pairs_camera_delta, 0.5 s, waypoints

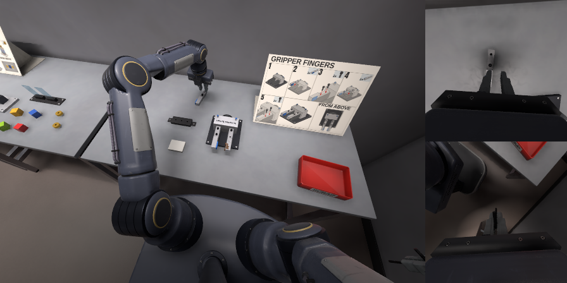R 442 270 357, 1 53 85, 89 -38 23, 4. L -46 -270 826, 9 31 95, 94 30 -19, 20. Base. Head 13 58. Camera 644, 0 -52 -85

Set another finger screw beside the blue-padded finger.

R: position x=+0 y=+0 z=+0 rotation rx=+0.1 ry=+0.0 rz=+0.0 grip=-4 | L: position x=+52 y=+70 z=-81 rotation rx=-0.2 ry=-2.0 rz=-3.2 grip=+3
